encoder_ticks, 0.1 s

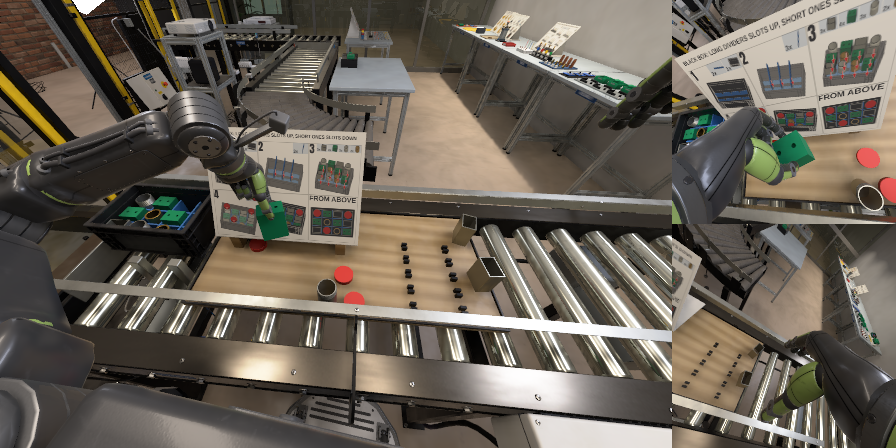R joints 139 64 -92 107 -82 97 -136, 404 -293 435, 0 0 -100, 100 0 0, 96, tips 15 -12 123, 21 106 124, 4 106 125, -13 107 122, -28 104 102. L joints 91 60 -73 122 76 -95 90, 435 224 219, -13 -26 -96, -87 -43 24, 24, tips 15 -20 124, 15 -73 125, 6 -45 63, -11 -43 56, -22 -42 50. Torso joints 462. Base. Head 10 47. Camera 103 15 557, 67 12 -73, 17 -98 0
3635,2777,1003,3271,1116,3155,500,96,15,-12,123,21,106,124,4,106,125,-13,107,122,-28,104,102,3079,2735,1213,3439,2913,970,3072,24,15,-20,124,15,-73,125,6,-45,63,-11,-43,56,-22,-42,50,462,0,0,2048,2162,2582

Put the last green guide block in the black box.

3636,2779,1003,3272,1116,3155,498,96,15,-12,123,21,106,124,4,106,125,-13,107,122,-28,104,102,3080,2733,1213,3440,2914,968,3074,9,17,-41,119,18,-51,119,6,-44,63,-11,-43,56,-21,-41,51,462,-5,22,2111,2162,2582
